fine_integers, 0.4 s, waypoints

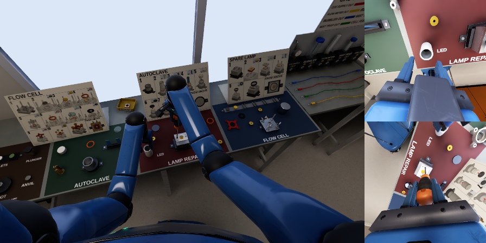R 570 54 241, -1 0 -100, 56 83 0, 31. L 496 214 113, 0 1 -100, -4 -100 -1, 56. Base. Camera 101 4 910, 57 3 -82, 6 -100 0
56997,5407,24086,-9214,-29985,36,3150,49589,21358,11251,-31336,700,-12,5560,0,0,0

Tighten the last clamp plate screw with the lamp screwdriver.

56617,5383,23748,-22148,-22257,26,22,49630,21386,11221,-31338,699,-3,5560,-7,12,4
